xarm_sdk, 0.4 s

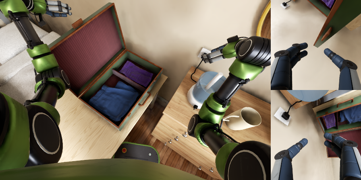R 572 -273 483, 46 37 -81, -70 71 -7, 42, tips 0 -30 145, 12 29 146, -12 29 146. L 688 446 545, 58 -62 -53, 27 76 -59, 42, tips 0 30 146, 12 -29 147, -12 -29 147. Base. Head 8 62. Camera 99 10 938, 46 7 -88, 14 -99 0
right.set_servo_cartesian([572.0, -272.9, 483.2, -174.9, 35.7, -132.5])
right.set_gripper_position(283)
right.move_thumb(0.0, -30.1, 145.5)
right.move_index(11.5, 28.9, 146.4)
right.move_middle(-11.5, 29.2, 146.5)
left.set_servo_cartesian([688.5, 446.1, 545.4, -132.0, 37.2, -165.6])
left.set_gripper_position(284)
left.move_thumb(0.0, 30.2, 145.5)
left.move_index(11.5, -29.1, 146.7)
left.move_middle(-11.5, -29.2, 147.0)
base.move(0.0, 0.0, 0.0)
head.move(8.1, 62.0)

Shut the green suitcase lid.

right.set_servo_cartesian([572.0, -273.1, 483.2, -174.9, 35.8, -132.5])
right.set_gripper_position(287)
right.move_thumb(0.0, -30.0, 145.7)
right.move_index(11.5, 28.7, 146.5)
right.move_middle(-11.5, 29.2, 146.7)
left.set_servo_cartesian([671.7, 467.4, 526.5, -144.3, 34.9, -183.4])
left.set_gripper_position(283)
left.move_thumb(0.0, 30.3, 145.5)
left.move_index(11.5, -29.2, 146.7)
left.move_middle(-11.5, -29.5, 147.0)
base.move(-0.2, 0.1, 0.0)
